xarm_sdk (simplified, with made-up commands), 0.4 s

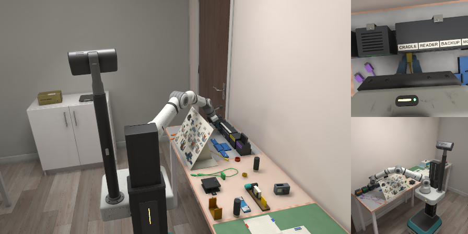R 552 -614 53, 0 -44 -90, -100 -1 0, 14. Base. Camera -1119 50 900, 90 -18 -39, -21 -98 -3
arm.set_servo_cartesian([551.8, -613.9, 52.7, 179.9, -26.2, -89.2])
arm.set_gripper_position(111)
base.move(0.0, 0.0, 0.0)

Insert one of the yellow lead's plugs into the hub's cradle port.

arm.set_servo_cartesian([551.7, -612.6, 52.4, 179.8, -26.3, -89.2])
arm.set_gripper_position(204)
